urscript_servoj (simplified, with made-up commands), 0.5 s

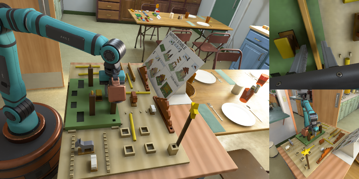R joints 15 3 93 1 84 60, 669 -154 996, 1 1 -100, 97 26 1, 30. Base. Camera 735 -804 1530, 5 80 -60, 99 4 14
servoj([0.2533, 0.0471, 1.6236, 0.0127, 1.4649, 1.0543])
rq_move(186)
set_base([0.000, 0.000, 0.0000])

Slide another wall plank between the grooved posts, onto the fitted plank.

servoj([0.1354, 0.0613, 1.5097, -0.0190, 1.5532, 1.1741])
